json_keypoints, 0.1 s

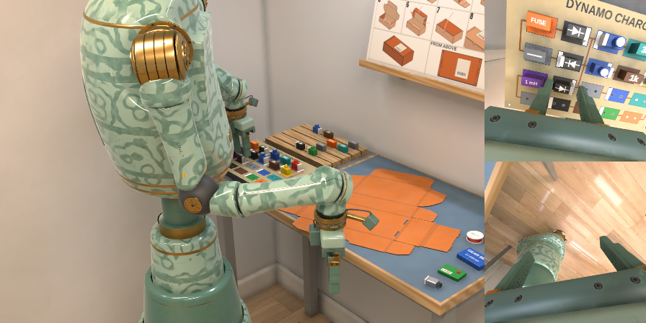R 361 -308 58, 0 0 -100, 0 -100 0, 110. L 152 397 35, 8 5 -100, 61 -79 1, 41. Base. Camera 248 -1554 927, -5 90 -43, 100 2 -7
{"right": {"points": [361.1, -308.0, 178.0, 361.1, -242.9, 58.1, 361.1, -372.9, 58.0]}, "left": {"points": [143.0, 390.7, 154.8, 170.8, 372.9, 35.5, 133.9, 421.2, 35.1]}, "base": [0.0, 0.0, 0.000]}

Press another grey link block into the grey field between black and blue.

{"right": {"points": [361.4, -308.0, 177.9, 361.4, -242.9, 57.9, 361.4, -372.9, 57.9]}, "left": {"points": [170.4, 396.4, 169.5, 198.0, 378.5, 50.1, 161.1, 426.8, 49.8]}}
